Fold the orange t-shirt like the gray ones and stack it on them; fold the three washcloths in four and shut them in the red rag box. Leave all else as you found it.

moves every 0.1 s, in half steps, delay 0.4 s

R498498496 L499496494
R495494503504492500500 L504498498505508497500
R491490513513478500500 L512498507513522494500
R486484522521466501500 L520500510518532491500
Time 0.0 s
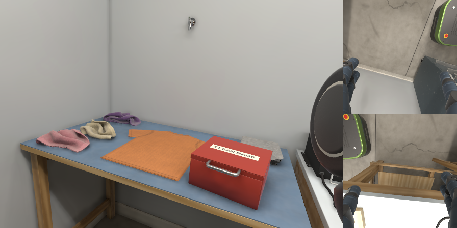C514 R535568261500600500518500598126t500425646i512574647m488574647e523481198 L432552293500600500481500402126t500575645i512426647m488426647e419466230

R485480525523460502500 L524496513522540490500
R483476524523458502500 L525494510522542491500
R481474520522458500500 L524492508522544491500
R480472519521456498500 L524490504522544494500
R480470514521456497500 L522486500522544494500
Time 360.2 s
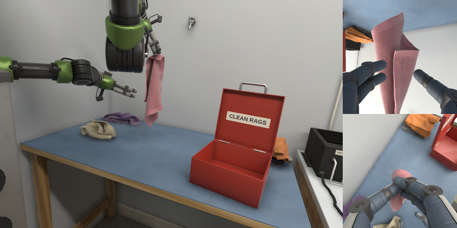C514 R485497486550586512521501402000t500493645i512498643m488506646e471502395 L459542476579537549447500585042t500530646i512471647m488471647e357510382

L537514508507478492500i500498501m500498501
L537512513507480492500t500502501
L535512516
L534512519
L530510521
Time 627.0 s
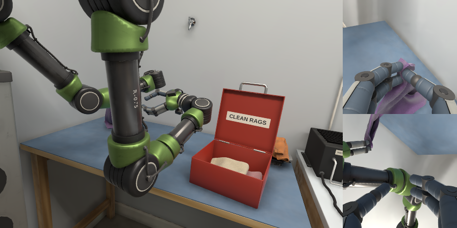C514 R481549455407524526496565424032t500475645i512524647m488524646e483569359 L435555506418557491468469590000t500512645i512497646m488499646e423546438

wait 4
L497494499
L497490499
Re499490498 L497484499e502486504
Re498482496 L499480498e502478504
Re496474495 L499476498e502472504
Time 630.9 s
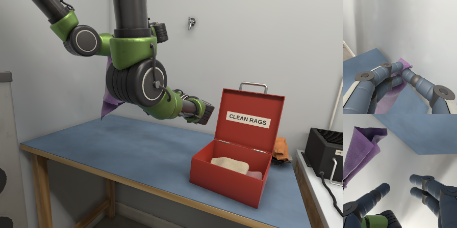C514 R481549455406524526495565424032t500475645i512524647m488524646e485515362 L434500505416553491471469590000t500512645i512497646m488499646e423493437

hold
hold
hold
hold
hold
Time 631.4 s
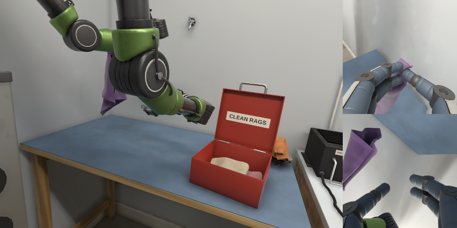C514 R481549455406524526495565424032t500475645i512524647m488524646e485512362 L434497505416553491471469590000t500512645i512497646m488499646e423490437

hold
hold
hold
hold
hold
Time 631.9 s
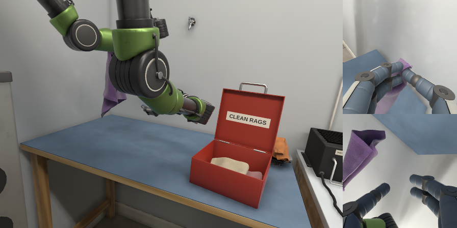C514 R481549455406524526496565424032t500475645i512524647m488524646e485512362 L434497505416553491471469590000t500512645i512497646m488499646e423490437

hold
hold
hold
hold
hold
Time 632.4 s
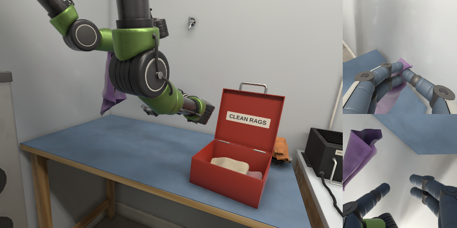C514 R481549455406524526496565424032t500475645i512524647m488524646e485512362 L434497505416553491471469590000t500512645i512497646m488499646e423490437

hold
hold
hold
hold
hold
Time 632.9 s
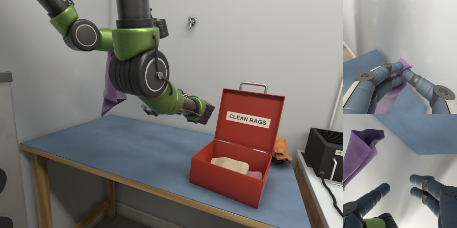C514 R481549455406524526496565424032t500475645i512524647m488524646e485512362 L434497505416553491471469590000t500512645i512497646m488499646e423490437

hold
hold
hold
hold
hold
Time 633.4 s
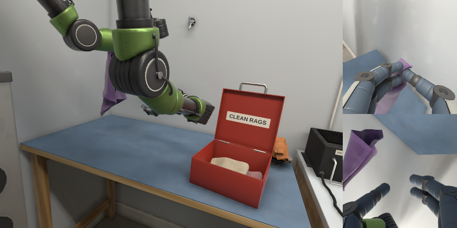C514 R481549455406524526496565424032t500475645i512524647m488524646e485512362 L434497505416553491471469590000t500512645i512497646m488499646e423490437

hold
hold
hold
hold
hold
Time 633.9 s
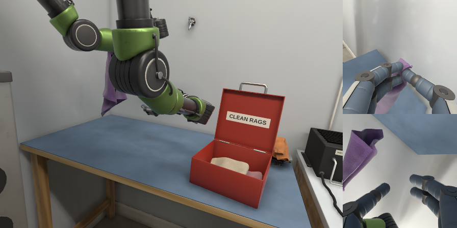C514 R481549455406524526496565424032t500475645i512524647m488524646e485512362 L434497505416553491471469590000t500512645i512497646m488499646e423490437

hold
hold
hold
hold
hold
